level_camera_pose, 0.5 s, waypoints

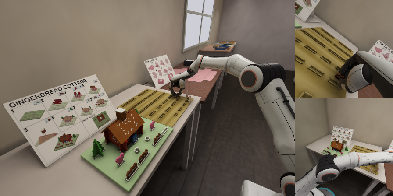R 201 449 926, -5 100 3, -83 -6 56, 13, tips 22 49 177, 33 84 178, 9 84 178, -14 57 94, -30 56 85. Base. Camera 482, -2 46 89, 100 5 0
R550612482495600503417494556013t500500500i500500500m500500500r500500500l500500500 B500500500

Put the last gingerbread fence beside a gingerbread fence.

R550613482495600503417494556000t500507500i500489500m500490500r500499499l500500499
